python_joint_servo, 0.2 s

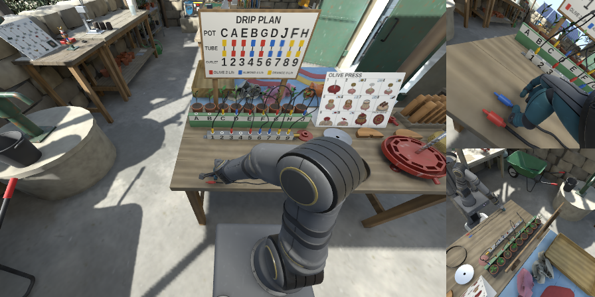R joints -9 11 25 138 71 -16 -39, 392 203 867, -1 20 -98, 100 0 -1, 11, tips 15 22 91, 14 57 92, 5 36 62. Torso joints 523. Base. Head 1 50. Camera 16 160 1491, 64 1 -77, 2 -100 0
arm.servo_j([-0.164, 0.201, 0.434, 2.403, 1.244, -0.284, -0.689])
arm.gripper.move(0.011)
arm.move_thumb(0.015, 0.022, 0.091)
arm.move_index(0.014, 0.057, 0.092)
arm.move_middle(0.005, 0.036, 0.062)
torso.move(0.523)
base.move(0.000, 0.000, 0.000)
head.move(0.019, 0.874)

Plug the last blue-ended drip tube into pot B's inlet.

arm.servo_j([-0.165, 0.301, 0.463, 2.367, 1.096, -0.352, -0.550])
arm.gripper.move(0.012)
arm.move_thumb(0.015, 0.022, 0.090)
arm.move_index(0.015, 0.057, 0.091)
arm.move_middle(0.005, 0.036, 0.061)
